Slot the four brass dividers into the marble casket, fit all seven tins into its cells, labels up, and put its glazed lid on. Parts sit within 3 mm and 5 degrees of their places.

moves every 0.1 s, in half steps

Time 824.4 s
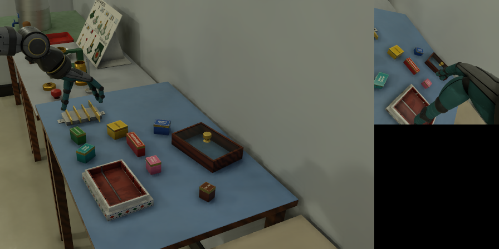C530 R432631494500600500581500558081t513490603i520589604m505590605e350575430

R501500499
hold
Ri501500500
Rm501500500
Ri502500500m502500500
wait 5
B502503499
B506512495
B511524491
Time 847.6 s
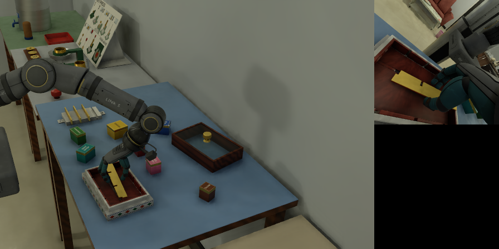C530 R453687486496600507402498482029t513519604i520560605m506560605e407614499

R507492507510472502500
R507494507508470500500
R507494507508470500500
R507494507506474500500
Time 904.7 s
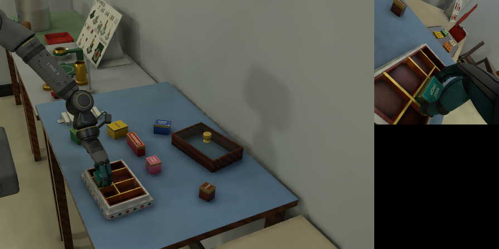C530 R444683482500600500552500414052t513507605i520571605m506571605e371584513

Rt500495500i500505500m500505500
Rt500496500
Rt500498500i500502500
hold
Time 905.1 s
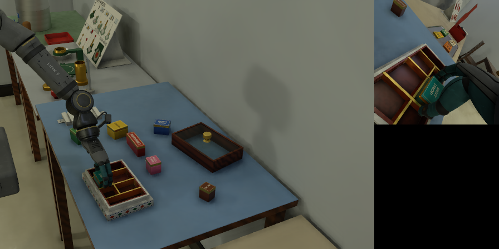C530 R444683482500600500552500414060t513503605i520576605m506576605e371584513

R501490499
R501470499
R508452509t500498500i500502500m500502500
R519438529
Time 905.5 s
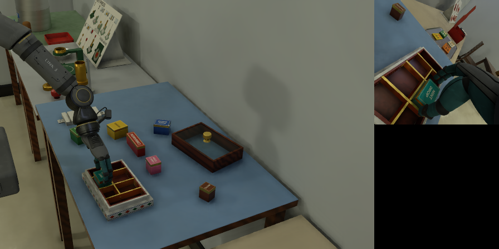C530 R444680482500600500552500414061t513503605i520576605m506576605e369582511

R527442562500498500500t500498500
R527454597500496500500
R511474625500492500500
R487488640500492500500
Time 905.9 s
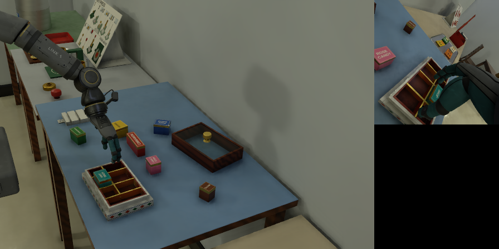C530 R448672498500600500554500416064t513501605i521577605m506578605e367582511

R472500647500490500500
R469504650500490500500
R476508652500490500500
R486508654500492500500
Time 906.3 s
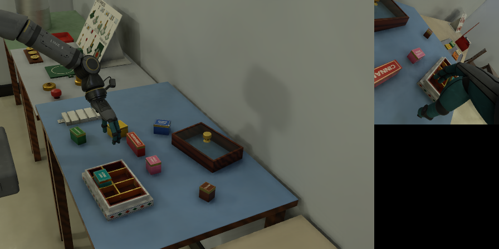C530 R444672523500600499558499419064t513501605i520577605m506578605e364583518

R492510654501492501500
R496512653501492501500
R495518643501492501500
R496524626501492499500
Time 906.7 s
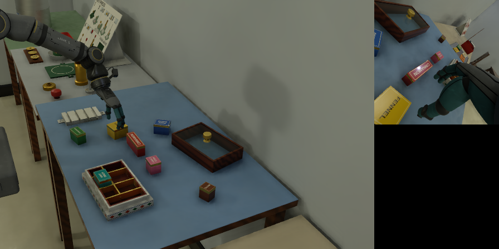C530 R443674548500600499562500421064t513501605i521577605m506578605e366590528

R497532600501494499500
R500536571501494499500
R501532543
R500520521
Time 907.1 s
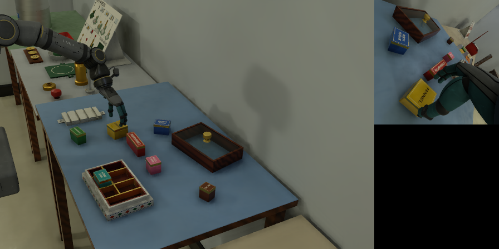C530 R443680559500600499564499423064t513501605i520577605m506578605e367598535

hold
hold
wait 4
R502498496
hold
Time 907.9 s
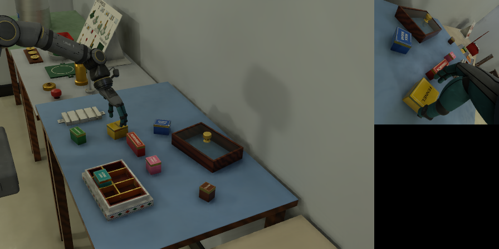C530 R443680560500600500564500423064t513501605i520577605m506578605e368598536

hold
hold
hold
R501512499
R501524499t500502500i499497500m500497500
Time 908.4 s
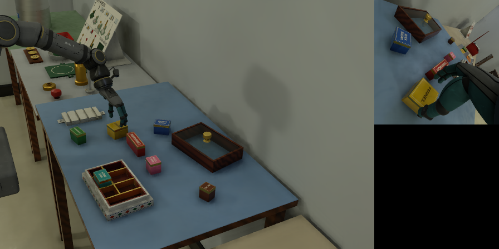C530 R443680560500600500564500423064t513501605i521577605m506578605e368598536

R501536499t500504500i499495500m500495500
R501538499t500504500i500495500
R501528499t500504500i500495500m500495500
Rt500504500i500495500m500495500
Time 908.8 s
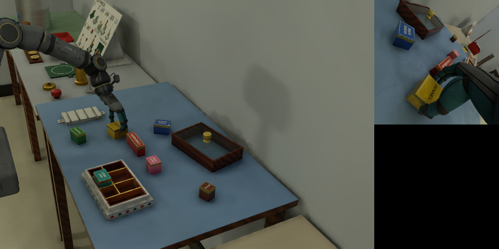C530 R443686560500600500564500423055t513505605i520572605m506573605e369601538

Rt500504500i500495500m500495500
Rt500504500i500495500m500495500
Rt499500500i500499500m500499500
Rt500506500i500498500m499498499
Rt500512500i500496500m499496499
Rt501515499i499494500m500494499
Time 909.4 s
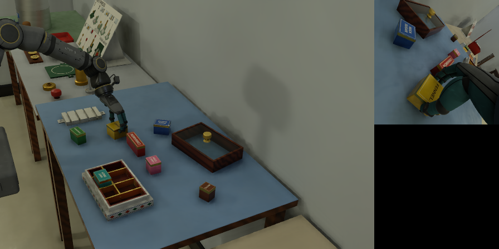C530 R443687560500600500564500423047t513508605i520568606m505569605e369601538

Ri499494499m500494499
Rt501514499i499492499m500492499
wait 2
R502478496
R503454489
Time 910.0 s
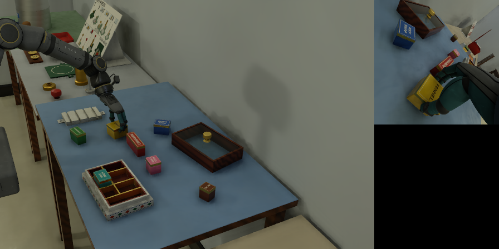C530 R443685560500600500564500423047t513508605i520568605m505568605e369601538

R505424473500502500500
R509408451500504500500
R516412417500506500500
R524428384500508500500
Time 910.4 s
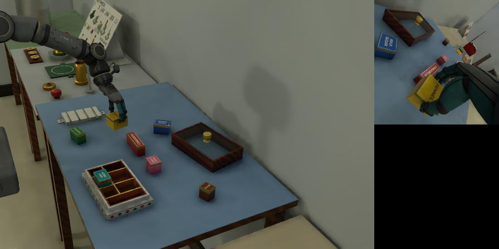C530 R445672551501600500562500422047t513508605i520568605m505568605e367593531

R528454355499510501500
R530472343499510501500
R530482337499510501500
R530486334500510500500
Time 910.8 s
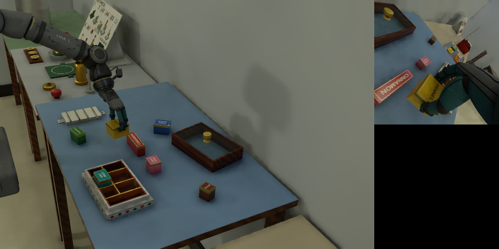C530 R449667529500600500559500419047t513508605i520568605m505568605e366586521

R530488334500512500500
R530492337500512500500
R526502351500510500500
R524516369500508500500
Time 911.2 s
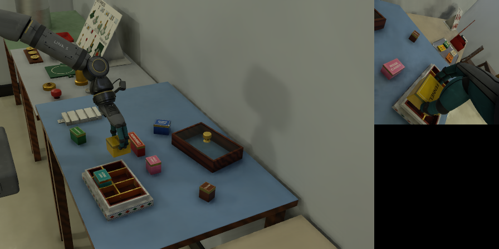C530 R454666500500600500553500415047t513508605i520568605m505568605e368583513

R517530403500506500500
R511538435
R506530465
hold
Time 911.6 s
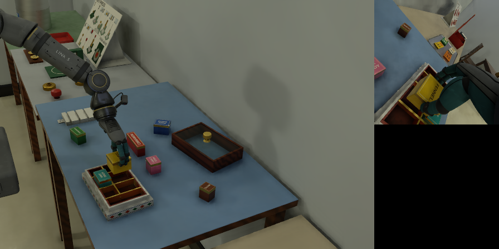C530 R456671489500600500551500414047t513508605i520568605m505568605e372584512

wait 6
R501500501
hold
Rt500514498
hold
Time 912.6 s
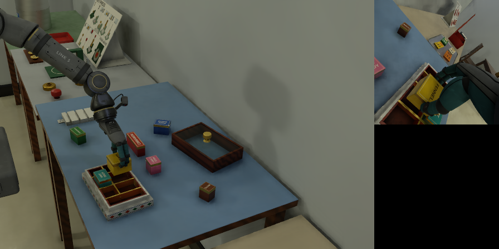C530 R456672489500600500551500414047t513508605i520568605m505568605e373584512

hold
R500510500
R501522499499500501500
R501530499
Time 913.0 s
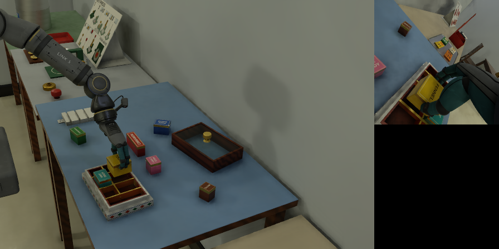C530 R456674489500600500551500414047t513508604i520568605m505568605e373585513

R501530499
R501524499500500503500
R500522500
R500522500
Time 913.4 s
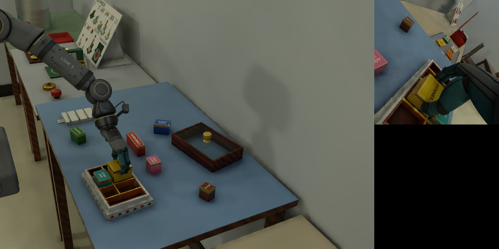C530 R456678489499600500551500414047t513508604i520568605m505568605e376587515

R500524500500500500500
R501524499
R501522499
hold
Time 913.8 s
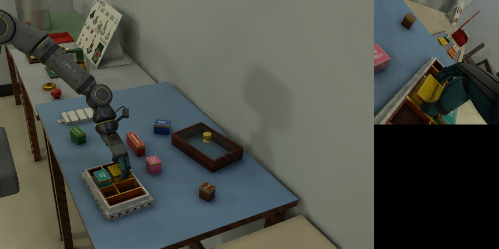C530 R456682489499600500551500414047t513508604i520568605m505568605e378589516

R500508500
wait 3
Rt500511499i500495500m500495499
Rt500504500i500498500m500498500
Rt500499500i500501500m500501500
Rt500499500i500501500m500501500
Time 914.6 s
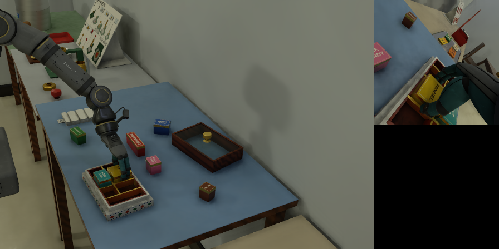C530 R456683489499600499551500414051t513506604i520569605m505569606e378589517

Rt500498500i500502500m500502500
Rt500498500i500503500m500502500
Rt500495500i500506500m500506500
Rt500497500
hold
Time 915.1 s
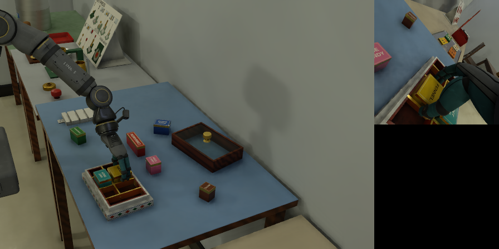C530 R456683489499600500551500414059t513503604i520574605m506574606e378589517

hold
R501496499t500498500i500503500m500503500
R501478499t500496500i500505500m500505500
R497458503
R480442526500498500500
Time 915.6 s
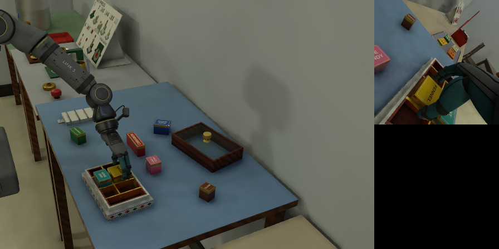C530 R456681489499600500551500414066t513500604i520579605m506579606e377588516

R461438555500496500500
R446452595500492500500
R438470625500490500500
R433488643500490500500
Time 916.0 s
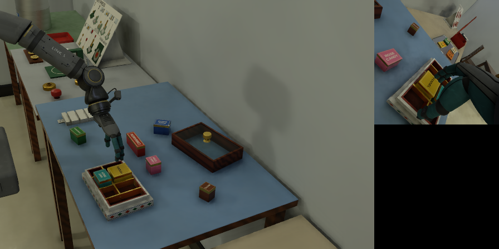C530 R449672502500600500554500416069t513498604i520580605m506580606e367583514

R427500648500490500500
R418506645500490500500
R409510640501488501500
R399510633501488501500
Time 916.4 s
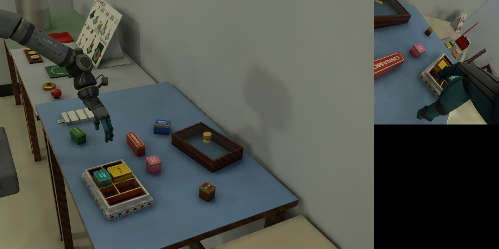C530 R436672526500600499559499419069t513498604i520580605m506580606e360582516

R393514623501488501500
R393520603500490500500
R399528579500492500500
R420534552500494500500
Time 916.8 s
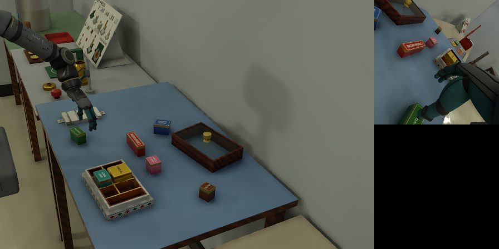C530 R421674543501600500564499423069t513498604i520580605m506580606e354582519

R441538530501496501500
R467528514
R486516505
hold
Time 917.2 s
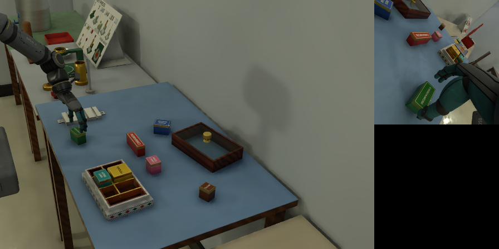C530 R411680548500600500565500424069t513498604i520580605m506580606e352583521

hold
hold
R501512499
R501526499t500503500i500498500m500498500
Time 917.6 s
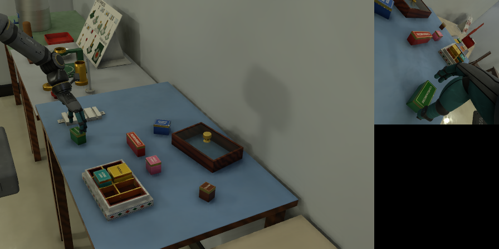C530 R411681548500600500565500424069t513499604i520580605m506580606e352583521

R501536499t500505500i500496500m500495500
R501538499t500505500i500496500
R501528499t500505500i500496500m500495500
Rt500505500i500496500m500495500
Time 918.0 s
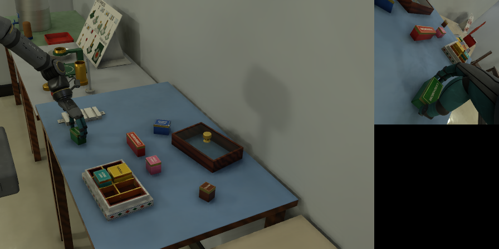C530 R411687548500600500565500424058t513504604i520575605m506575606e352586525

Rt500505500i500496500m500495500
Rt500505500i500495500m500495500
Rt500499500i500495500m500500499
Rt500503500i500499500m500499499
Rt500509500i500498500m500496499
Rt501516499i500496500m500494499
Ri500494500m500493500
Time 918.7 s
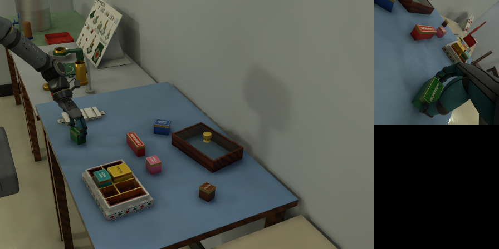C530 R411687548500600500565500424052t513508605i520572605m506572605e352586526

Rt501515499i499493500m500492500
Rm500492499
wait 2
R507480499500496500500
R517460501500492500500
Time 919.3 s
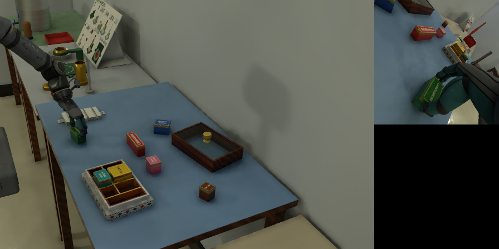C530 R411687548500600500566500425051t513508605i520572605m506571605e352586525

R544440506500478500500
R573432509500464500500
R608430499500448500500
R631434483500436500500
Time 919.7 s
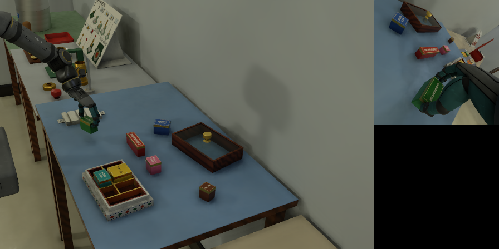C530 R424675549500600500580500441051t513508605i520572606m506571605e354582520

R643444458500430500500
R646456437500426500500
R638468414501426499500
R625476397501428499500
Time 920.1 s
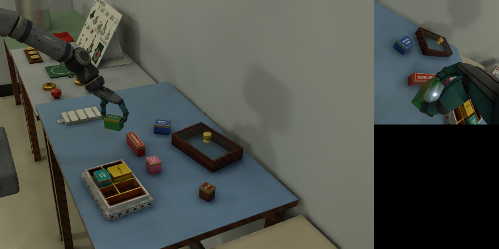C530 R446668539498600500597502478051t513508605i520572606m506571605e361580512

R601482388500436497500
R579484387502442496500
R557486388502448496500
R535488390500448497500
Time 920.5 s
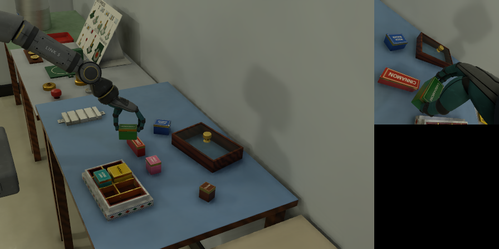C530 R458667524498600500600502507051t513508605i520572606m506571605e368579501

R515490389500448497500
R493494395500448497500
R464506408500450497500
R441520427500456497500
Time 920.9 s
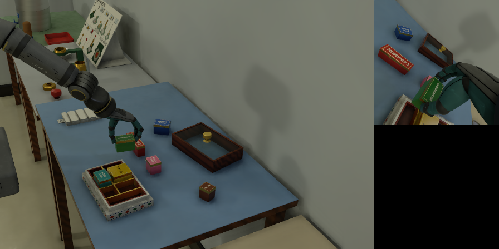C530 R456666505499600500593501538051t513508605i520572606m506571605e368578489

R443532449500464497500
R458536466500474500500
R478528482
hold
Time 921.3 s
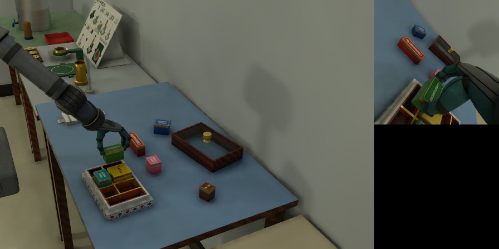C530 R450671500500600500587500550051t513508605i520572606m506571605e366578486

hold
hold
hold
R500512500
R501524501499498499500
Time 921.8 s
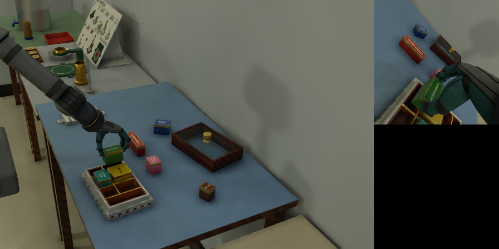C530 R449672499500600500586500551051t513508605i520572606m506571605e366578486

R501532501
R500532500
R500526500
R501524499
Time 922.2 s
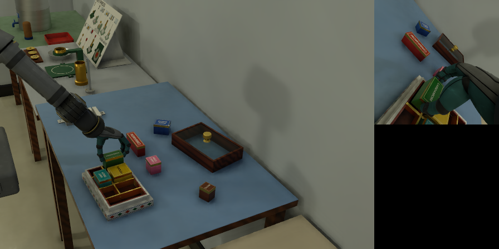C530 R449677500500600499586500551051t513508605i520572606m506571605e369579484

R503522500
R500524500
R500524500
R500522500
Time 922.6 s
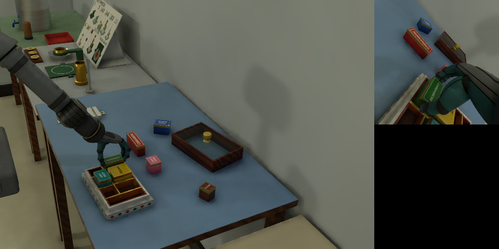C530 R449681500501600499586500551051t513508605i520572606m506571605e372580482

R501516501
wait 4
Rt500507500i500497500m500496500
Rt501500500i500499500m500499500
Rt500499500i500501500m500501500
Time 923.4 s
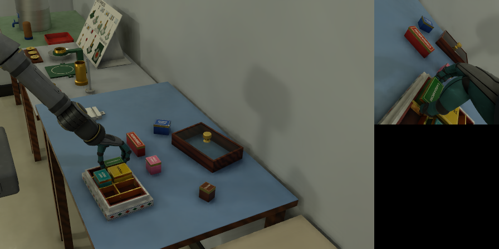C530 R449683500501600499586500551052t513507605i520572605m506572605e373581482

Rt500499500i500502500m500502500
Rt500498500i500503500m500502500
Rt500498500i500503500m500503500
Rt500496500i500503500m500504500
hold
Ri500502500
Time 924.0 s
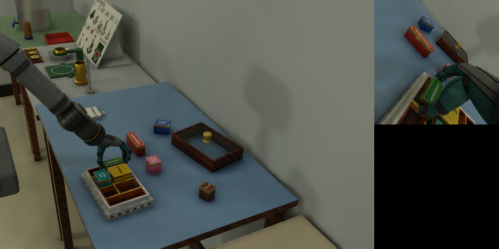C530 R449683500500600499586500551063t513502605i520577606m506577605e373581481

hold
R500490500t500505500i500495500m500494500
R501470499t500511500i500489500m500489500
R514450506t500501500i500501500m500499500
R537436517t500504500i500501500m500499500
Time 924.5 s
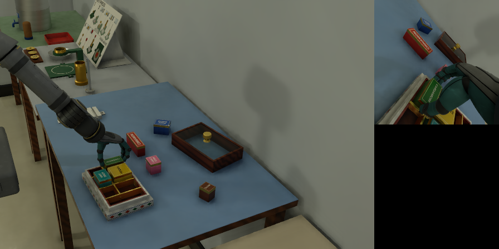C530 R449681500501600499586500551053t513506605i520571606m506571606e371580483

R552440548t500509500i500498500m499497499
R551456586500502500500t500514499i500493500m499494499
R537478621500504500500t500513499i500492500m500493499
R518498641t500499500i500499500m500497501
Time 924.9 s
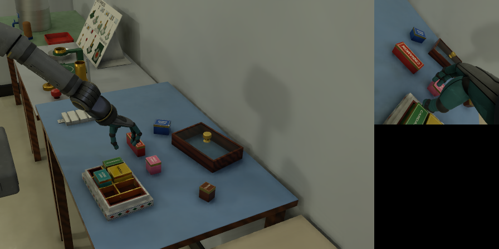C530 R457672511500600499586500551037t513517604i520568606m505567605e372580488

R511516642503504500500t500497500i500499499m500500501
R514530628t500494500i500499499m500500501
R520538601i500498500
R519542572501502499500
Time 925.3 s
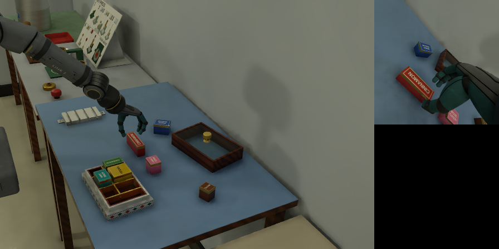C530 R460676532500600500587500549040t513513604i520566605m505566606e378583497

R512536543
R506522522
hold
hold
